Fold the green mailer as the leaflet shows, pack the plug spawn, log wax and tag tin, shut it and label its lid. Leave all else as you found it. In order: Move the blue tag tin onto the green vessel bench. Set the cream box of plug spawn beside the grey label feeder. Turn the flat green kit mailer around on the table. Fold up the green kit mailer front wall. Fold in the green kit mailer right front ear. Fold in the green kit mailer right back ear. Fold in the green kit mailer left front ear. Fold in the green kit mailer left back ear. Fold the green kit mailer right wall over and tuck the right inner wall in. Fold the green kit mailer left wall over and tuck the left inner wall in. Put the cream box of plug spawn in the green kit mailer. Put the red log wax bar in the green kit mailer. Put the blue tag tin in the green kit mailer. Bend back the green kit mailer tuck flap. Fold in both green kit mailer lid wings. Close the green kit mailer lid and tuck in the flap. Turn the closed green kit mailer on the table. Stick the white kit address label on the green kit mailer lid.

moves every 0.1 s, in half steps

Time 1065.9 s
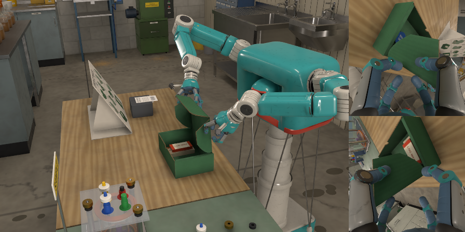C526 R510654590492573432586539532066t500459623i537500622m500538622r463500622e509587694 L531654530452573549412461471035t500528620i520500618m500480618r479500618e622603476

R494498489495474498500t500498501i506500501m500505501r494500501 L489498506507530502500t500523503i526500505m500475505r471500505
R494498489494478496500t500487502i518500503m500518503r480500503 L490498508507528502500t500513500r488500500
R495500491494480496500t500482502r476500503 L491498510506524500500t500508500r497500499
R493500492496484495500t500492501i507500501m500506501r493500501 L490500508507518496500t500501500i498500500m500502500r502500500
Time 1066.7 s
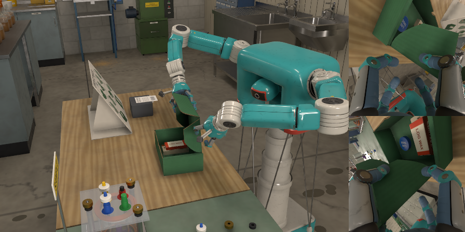C526 R506656586518568429584526547073t500454623i540500623m500540623r457500623e504600694 L525656531471568567405473486040t500532621i522500618m500478618r476500619e610613478

R483516493502504476500t500523495i473500492m500473491r529500492 L484516495512496479500t500512502i521500505
R485514494504502480500t500515497i487500496m500487496r519500495 L485514494511498482500t500516503m500474507r476500506
R493506498502502489500t500502500i504500502m500503502r503500500 L491506499t500510502
Rt500494502i514500505m500513505r493500503 L498500501501500497500t500507500
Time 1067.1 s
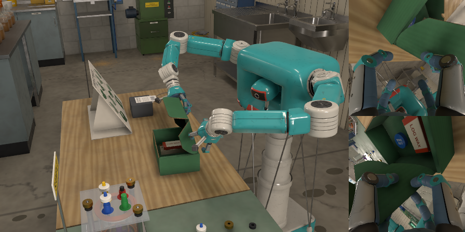C526 R503659585526566430588514546033t500472620i518500617m500518617r476500619e503606692 L523659531478566572402486483067t500540623i540500623m500460623r460500623e605616480

R503500501500500500500t500491502i515500504m500515504r490500503 Lt500506501
Rt500492502i512500503m500512503r490500503
Rt500494501i508500501m500509501r492500501
Rt500496501i506500501m500506501r494500501
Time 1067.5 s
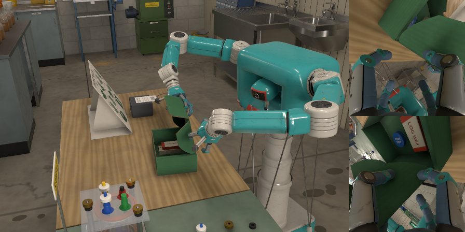C526 R503660585526566430588513545058t500463622i535500622m500535622r465500623e503606692 L523659530478566572402486483074t500545624i543500623m500458623r458500623e605616480

Rm500504500r496500500 Lt500501500
Rt500498500i504500500m500503500r497500500 Lt500500499
R502496499t500498500m500503500r497500500 L503498501t500499500
R505496496t500498500 L506498500500500500500t500499500 B501500497
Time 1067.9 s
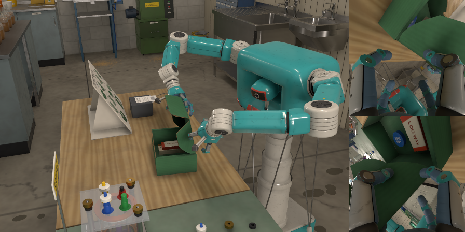C526 R503659585526566430588513545065t500460623i539500623m500539623r461500623e503606692 L523659531478566572402486483074t500545623i543500623m500458623r458500623e605616480

R509496495500498500500i502500500r498500500 L510498499500498500500t500499500 B502500493
R511498494 L514498497t500499500 B504500487
R514498497500496500500t500499500m500501500 L519498500500498500500 B505500483
R515498495 L521498499500498500500 B505499480
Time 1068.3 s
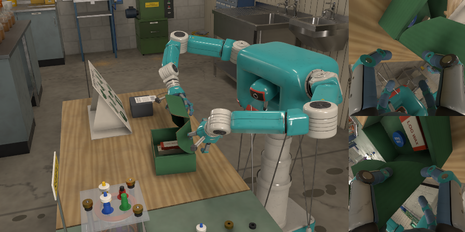C526 R503659585525566429589513544068t500459623i540500623m500540623r460500623e503606693 L522659531479566572402486484072t500543623i543500623m500458623r458500623e603615478

R518498490500496500500r499500500 L526498495500496500500 B506498479
R520498485500494500500 L532498489500494500500e531486487 B507497480
R520498478500492500500 L533498486500494500500 B507496481
R521498476500490500500 L535496484500494500500 B506495483
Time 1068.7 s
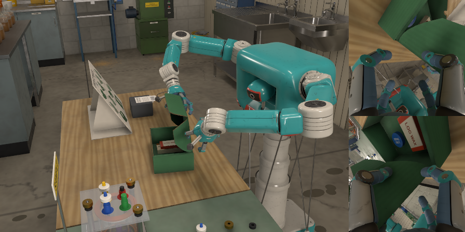C526 R502660588523566429590513541069t500458623i541500623m500540622r459500623e506606696 L520660533481566572402486486071t500543623i543500623m500458623r458500623e598613474

R519496476500492500500 L535496484500494500500 B506494485
R518496479500492500500 L533496484500494500500 B505493488
R512498481500494500500 L527498486500494500500 B504493492
R511498483500494500500m500501501 L523498488500494500500 B502492495
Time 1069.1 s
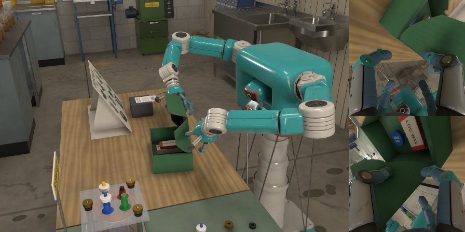C526 R502660587524566429589513543069t500459623i541500623m500540622r459500623e506607694 L520659532480566572402486486072t500543623i543500623m500458623r458500623e599611471

R509496489 L516498492500496500500
R506496492500498500500 L509498495t500499500
R502498495500498500500 L503498497
L503498497500498500500
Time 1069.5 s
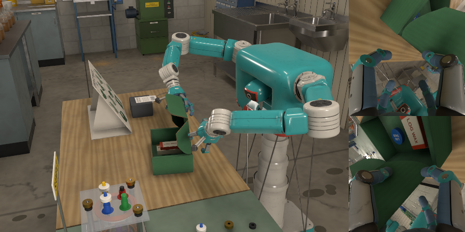C526 R503659585525566430588514545070t500458623i541500623m500542623r459500623e505608692 L522660531479566572402486484072t500543623i543500623m500458623r458500623e601611470

hold
hold
hold
hold
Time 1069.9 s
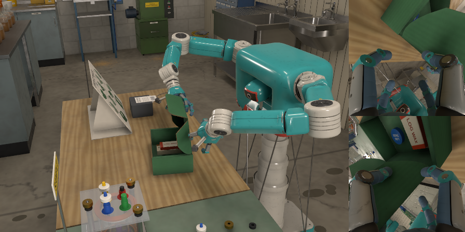C526 R503659585525566430588514545070t500458623i541500623m500542623r459500623e505608692 L522660531478566572402486483072t500543623i543500623m500458623r458500623e601611470

R501498515495510498500 L503496497 B500500500
R502500529490518497500 L506496492
R500500536491520499500 L505496490
R501498534494516500500 L507498489
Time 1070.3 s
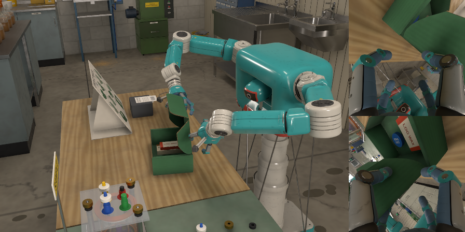C526 R503660590518563424593515534070t500458623i541500623m500542623r458500623e507607699 L523659529478566572402486483072t500543623i543500623m500458623r458500623e602610469

R504496535499508503500 L507498489
R504494537503502508500 L505496490
R507494540504494511500 L505496490
R510492537503492509500t500499501i502500501m500501500r499500501 L505498490
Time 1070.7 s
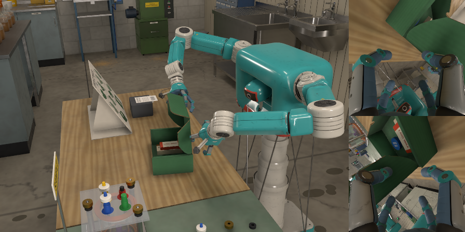C526 R503659598513564424593519532070t500458623i541500623m500542623r458500623e510603707 L524660527478566572402486483072t500543623i543500623m500458623r458500623e604610469

R508490529509516489500 L505498490
R505488520515542465500t500499500r499500500 L504496488501496496500
R503486514518554454500 L497492480505480477500
R502486512519558451500 L491488474508462457500
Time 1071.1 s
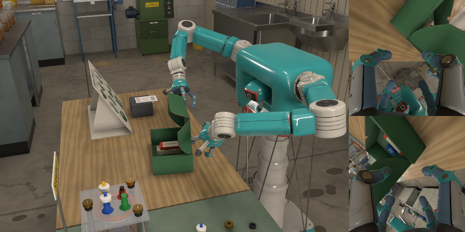C526 R504657603508568427600498510071t500457623i543500623m500542623r458500623e513594708 L524659524479567571403494477072t500543623i543500623m500458623r458500623e604610469

R501488510520558453500 L486484473511454445500
R499488504520558453500 L485484474512452443500
R497486497519558451500 L478486486510452444500
R495486491519558451500 L471486502510452444500
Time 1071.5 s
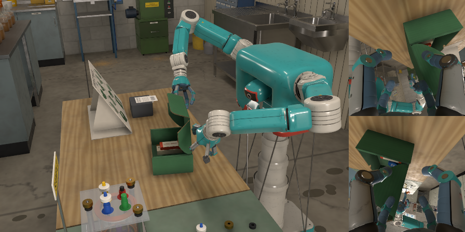C526 R503655604504575434590469470072t500457623i543500623m500542623r457500623e516581702 L521657518481569570419529449072t500543623i543500623m500458623r458500623e600607471

R495488491520558453500 L467484509511452445500
R497488491519554456500 L470486510512456449500
R500490494512534473500 L483490506508472468500
hold
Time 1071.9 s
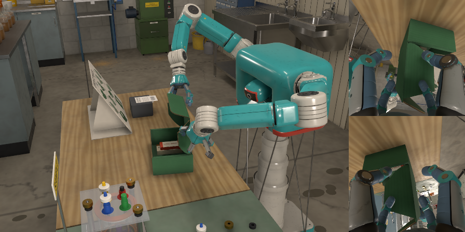C526 R502653602504582443555450433072t500457623i543500623m500542623r457500623e518574694 L514655520486570570458560432072t500543623i543500623m500458623r458500623e592605474

hold
hold
R503498490503510503500 L500498506496484506500
R505498479508520506500 L500498513495470510500
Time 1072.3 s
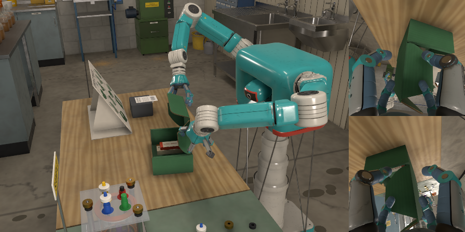C526 R502653602502583444553451430072t500457623i543500623m500542623r457500623e519572692 L513655521482571568461558429072t500543623i543500623m500458623r458500623e594604473

R508494474508520506500 L499496515496478508500e522478497
R502496476506516504500 L491498516e491490505
R493498479 L484498520r499500500
R492498477 L486500520500500500500
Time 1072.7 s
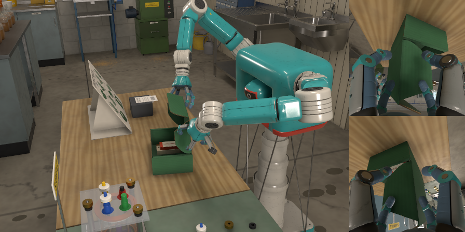C526 R502653597493585448546456423072t500457623i543500623m500542623r457500623e523563680 L512654524473571565467556424072t500543623i543500623m500458623r458500623e595601473

R499496477501496502500 L490498520
R501498478501494502500 L493498522
R503498478500500500500 L495498523500502500500r498500500
R503498478499506498500r499500501 L495498523
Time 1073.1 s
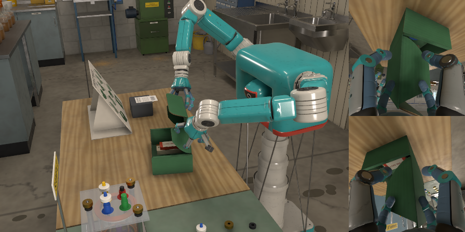C526 R501653591494585448547457423072t500457623i543500623m500542623r458500623e522565676 L509655528473571565466556424072t500543623i543500623m500458623r458500623e592602474

R496498482499510490500 L491500516504498492500r498500500
R487502492496510482500 L484502510509494482500
R478506497493508479500 L479504505509494478500
R478506497492506477500r499500500 L480506503509496478500
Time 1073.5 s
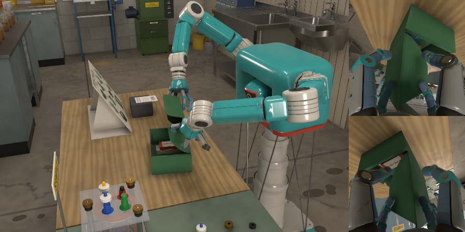C526 R499654589499584446537450422072t500457623i543500623m500542623r457500624e518570677 L506656530478571567475563426072t500543623i543500623m500458623r457500623e587603477

R480506496492504477500 L483506500510496480500r498500501
R480506498491504480500m500501500 L485506499510496480500
R489504499 L490504501
R496500499499500496500
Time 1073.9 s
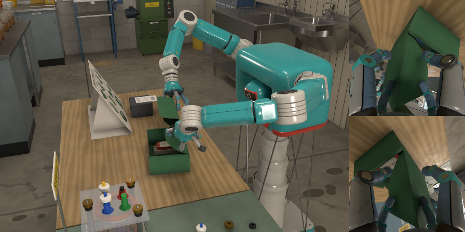C526 R495656588509580441527441424073t500457623i543500623m500543623r456500623e512580681 L503657530486569571486570430072t500543623i543500623m500458623r456500623e581606480

Rr501500500
Lr501500500
hold
R498502501499502496500 L499502503502500495500
